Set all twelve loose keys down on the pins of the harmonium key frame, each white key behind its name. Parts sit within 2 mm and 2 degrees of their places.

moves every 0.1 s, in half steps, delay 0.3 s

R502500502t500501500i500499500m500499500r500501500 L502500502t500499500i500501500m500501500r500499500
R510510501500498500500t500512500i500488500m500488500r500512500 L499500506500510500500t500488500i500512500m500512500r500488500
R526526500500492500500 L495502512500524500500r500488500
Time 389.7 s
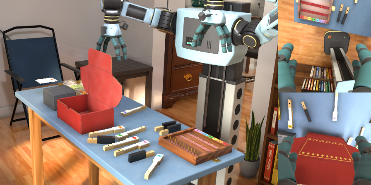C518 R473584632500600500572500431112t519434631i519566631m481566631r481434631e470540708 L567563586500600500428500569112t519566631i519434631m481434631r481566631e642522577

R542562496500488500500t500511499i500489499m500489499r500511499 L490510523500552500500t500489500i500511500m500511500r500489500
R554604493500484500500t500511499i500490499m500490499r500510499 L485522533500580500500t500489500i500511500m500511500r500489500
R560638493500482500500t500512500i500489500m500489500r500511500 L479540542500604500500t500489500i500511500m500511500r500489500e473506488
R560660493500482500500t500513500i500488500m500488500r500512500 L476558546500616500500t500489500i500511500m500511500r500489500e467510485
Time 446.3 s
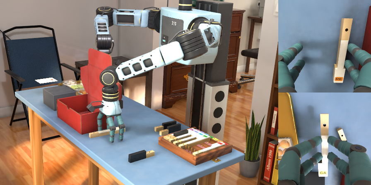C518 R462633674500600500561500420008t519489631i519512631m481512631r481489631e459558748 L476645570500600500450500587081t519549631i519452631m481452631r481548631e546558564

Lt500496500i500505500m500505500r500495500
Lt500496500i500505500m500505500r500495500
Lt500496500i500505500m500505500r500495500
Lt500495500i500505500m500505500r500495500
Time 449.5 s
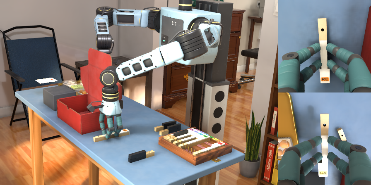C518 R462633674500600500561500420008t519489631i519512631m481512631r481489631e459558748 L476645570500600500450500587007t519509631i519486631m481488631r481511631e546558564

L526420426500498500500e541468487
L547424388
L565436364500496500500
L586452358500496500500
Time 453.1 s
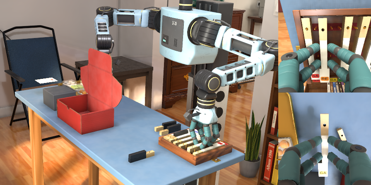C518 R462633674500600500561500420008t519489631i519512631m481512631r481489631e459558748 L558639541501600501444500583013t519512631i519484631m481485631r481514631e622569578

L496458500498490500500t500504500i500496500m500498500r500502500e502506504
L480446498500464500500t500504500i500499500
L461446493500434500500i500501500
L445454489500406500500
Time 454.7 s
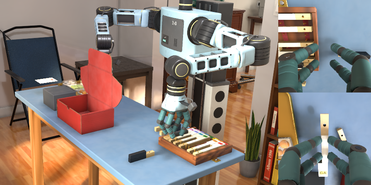C518 R462633674500600500561500420008t519489631i519512631m481512631r481489631e459558748 L530627534500600500423500436022t519519631i519481631m481481631r481519631e601562564

L429506486498376500500e421474487
L429508486498376502500e417476487
L431512486498376502500
L435518487498384502500
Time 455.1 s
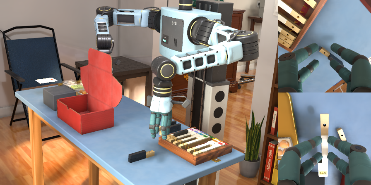C518 R462633674500600500561500420008t519489631i519512631m481512631r481489631e459558748 L519627532501600500479500402022t519519631i519481631m481481631r481519631e590557560

L443526489500396502500
L457532492500424502500
L474534496500452500500
L488526499
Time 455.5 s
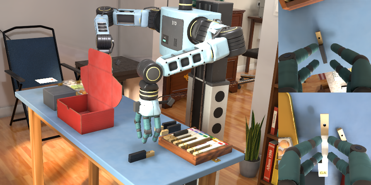C518 R462633674500600500561500420008t519489631i519512631m481512631r481489631e459558748 L508630529500600500543500409022t519519631i519481631m481481631r481519631e577554558

hold
hold
hold
hold
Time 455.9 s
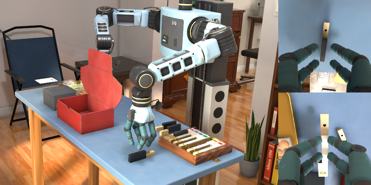C518 R462633674500600500561500420008t519489631i519512631m481512631r481489631e459558748 L503635528500600501565500424022t519519631i519481631m481481631r481519631e570555558

L498502502498508500500
L496506502498516500500
L496508502498520500500
L496510502500520500500
L498516504
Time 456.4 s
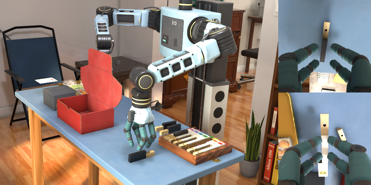C518 R462633674500600500561500420008t519489631i519512631m481512631r481489631e459558748 L503635528500600500564500424022t519519631i519481631m481481631r481519631e569555558

L498522504
L500528504
L500530502t500494500i500505500m500505500r500495500
L502524502
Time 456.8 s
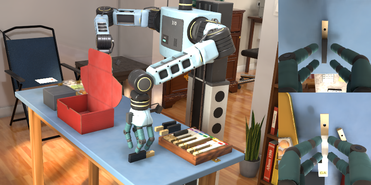C518 R462633674500600500561500420008t519489631i519512631m481512631r481489631e459558748 L502637528500600500557500418022t519519631i519481631m481481631r481519631e568556558

L500516502t500494500i500505500m500505500r500495500
Lt500494500i500505500m500505500r500495500
Lt500494500i500505500m500505500r500495500
Lt500498499i500502499m500501499r500499499
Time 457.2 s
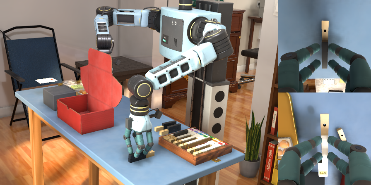C518 R462633674500600500561500420008t519489631i519512631m481512631r481489631e459558748 L502642528500600500556500417013t519514631i519485631m481485631r481515631e566557558

Lt500494497i500509496m500508497r500492497
Lt500490495i500517492m500515493r500485493
Lt500487494i500521490m500519491r500481491
L502494502i500520491
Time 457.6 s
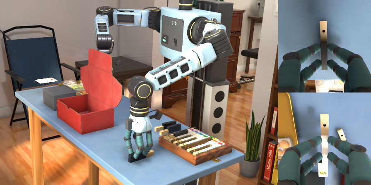C518 R462633674500600500561500420008t519489631i519512631m481512631r481489631e459558748 L502643528500600500556500417009t519511632i519486632m481487631r481513631e566558558

L502474502
L500448504500506502500
L489408517500524502500e512468499
L474380530500550500500
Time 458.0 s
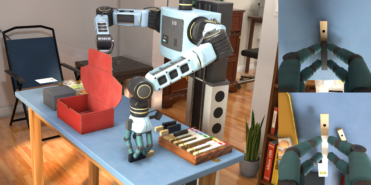C518 R462633674500600500561500420008t519489631i519512631m481512631r481489631e459558748 L502643528500600500556500417007t519510631i519487631m481488631r481511631e566558558

L458376548500580500500
L443390561500604500500
L435414568500618500500
L432434570498624500500
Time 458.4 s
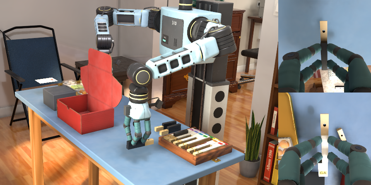C518 R462632674500600500561500420008t519489631i519512631m481512631r481489631e459558748 L500629530499600500544500410007t519510631i519487631m481488631r481511631e569554558

L430452572498626500500
L430462574500628498500e437482515
L430470574500628500500e435482517
L430476574500628500500
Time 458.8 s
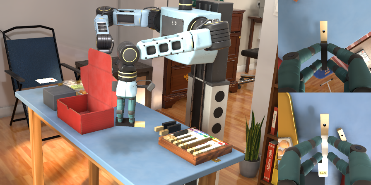C518 R462633674500600500561500420008t519489631i519512631m481512631r481489631e459558748 L490616540499600500484500401007t519510631i519487631m481488631r481511631e565549559

L430480572500628500500
L432486572500628500500
L432490572500628500500
L432494572500630502500
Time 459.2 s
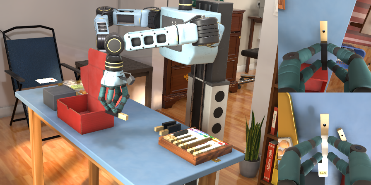C518 R462633674500600500561500420008t519489631i519512631m481512631r481489631e459558748 L479612551500600500425500434007t519510631i519487631m481488631r481511631e556547561

L432498572500630502500
L430500572500628502500
L430506572500628500500
L432510572500626500500e428512548
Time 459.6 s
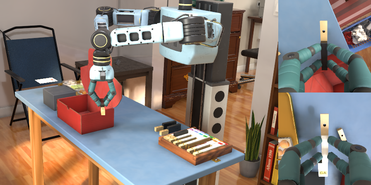C518 R462633674500600500561500420008t519489631i519512631m481512631r481489631e459558748 L468610562500600500400500497007t519510631i519487631m481488631r481511631e545546565

L435514568500620502500e430510550
L443514561500608502500e442514547
L456514548500586502500e453514540
L471510535500562502500
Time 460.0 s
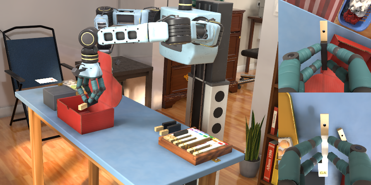C518 R462633674500600500561500420008t519489631i519512631m481512631r481489631e459558748 L457611573501600500421500561007t519510631i519487631m481488631r481511631e535548571

L484506519
hold
hold
hold
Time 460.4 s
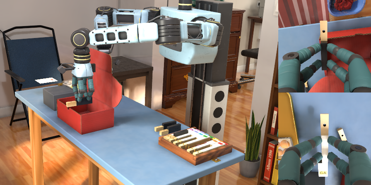C518 R462633674500600500561500420008t519489631i519512631m481512631r481489631e459557748 L450614580500600500456500590007t519510631i519487631m481488631r481511631e527550578

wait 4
L504498500498502500500
hold
hold
L502500500500500500500
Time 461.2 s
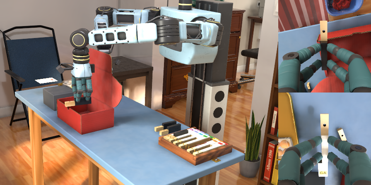C518 R462633674500600500561500420008t519489631i519512631m481512631r481489631e459557748 L449614581500600500460500591007t519510631i519487631m481488631r481511631e526550579

hold
hold
hold
B498503501
B494513505
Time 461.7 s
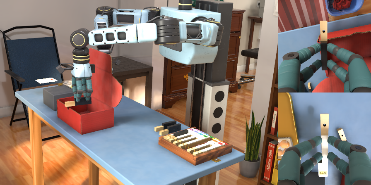C518 R462633674500600500561500420008t519489631i519512631m481512631r481489631e459557748 L449614580500600500460500592007t519510631i519487631m481488631r481511631e526550579

B487527511
B480540516
L513498491 B475549520
B474553522
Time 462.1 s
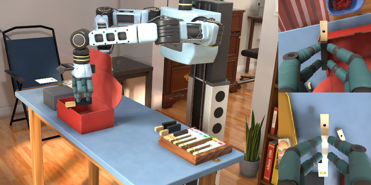C518 R463633673500600500561500421008t519489631i519512631m481512631r481489631e460557746 L450614579500600499460501592007t519510631i519487631m481488631r481511631e528550577

B474552521
B477546519
B482536515
B489523510
